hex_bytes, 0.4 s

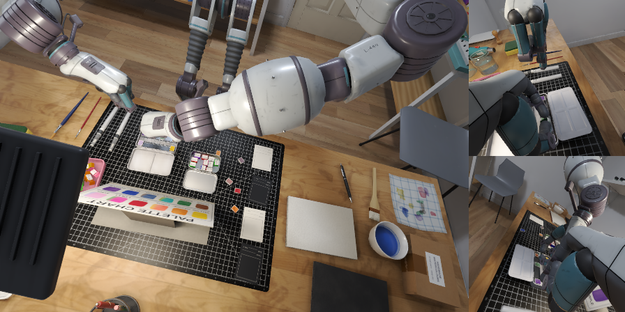R -216 558 427, 19 98 -8, 90 -21 -37, 0, tips 30 55 100, 26 59 154, 8 54 93. L -105 616 392, 9 94 32, 100 -8 -3, 0, tips 24 -42 133, 27 -71 136, 8 -55 85. Base. Camera 654, 15 87 47, 99 -17 0

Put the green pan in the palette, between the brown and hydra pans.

800800800800800800FFF8008008008008008008008008007BB7FD891800800800FFF800800800800800800800800800800800800
